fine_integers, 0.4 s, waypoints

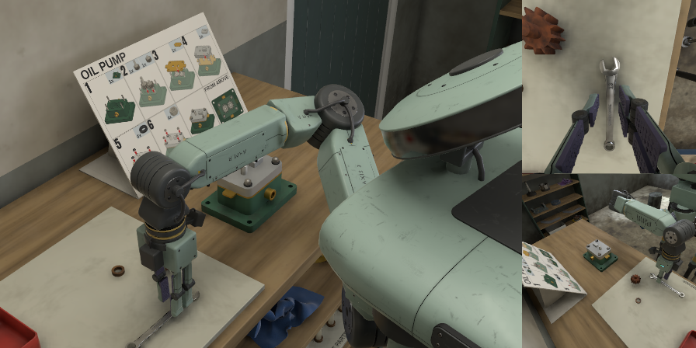R 520 190 50, 0 0 -100, -98 -22 0, 28. Base. Camera -154 598 848, 61 -55 -57, -67 -75 1
51988,18961,5009,-24548,19592,-51,2806,0,0,0

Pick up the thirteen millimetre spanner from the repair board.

51944,18884,2968,-24331,19866,-47,2808,-7,1,1
